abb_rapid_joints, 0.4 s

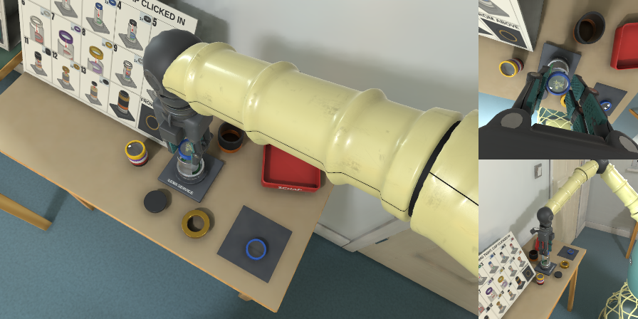R joints 132 13 52 100 -49 -64 74, 696 62 869, 0 -1 -100, -22 -98 1, 39. Torso joints 413. Camera 429 -64 1460, 41 4 -91, 26 -96 8
MoveAbsJ [132.2,13.4,52.0,99.6,-49.1,-64.4,74.5], vmax, fine, tool0;
g_MoveTo 38.7;
Set_torso [413.4];

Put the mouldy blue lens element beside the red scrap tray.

MoveAbsJ [133.6,19.0,49.8,103.7,-51.1,-64.0,72.7], vmax, fine, tool0;
g_MoveTo 29.0;
